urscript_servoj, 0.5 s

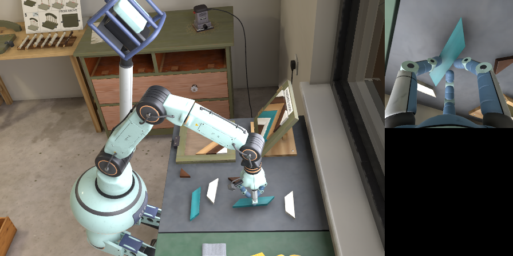R joints 0 18 86 0 62 -109, 542 -3 38, 0 -1 -100, -33 94 -1, 24, tips 0 -24 146, 15 11 144, -14 11 145. Torso joints 22. Base. Camera 767 -947 1226, -31 69 -65, 94 32 -11
servoj([0.0018, 0.3189, 1.4978, -0.0069, 1.0777, -1.9030])
rq_move(212)
set_thumb([0.000, -0.024, 0.146])
set_index([0.015, 0.011, 0.144])
set_middle([-0.014, 0.011, 0.145])
set_torso([0.022])
set_base([0.000, 0.000, 0.0000])

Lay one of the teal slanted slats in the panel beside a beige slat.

servoj([-0.1516, 0.1449, 1.6867, -0.0510, 1.0681, -1.5544])
rq_move(238)
set_thumb([0.000, -0.018, 0.144])
set_index([0.013, 0.007, 0.143])
set_middle([-0.012, 0.007, 0.143])
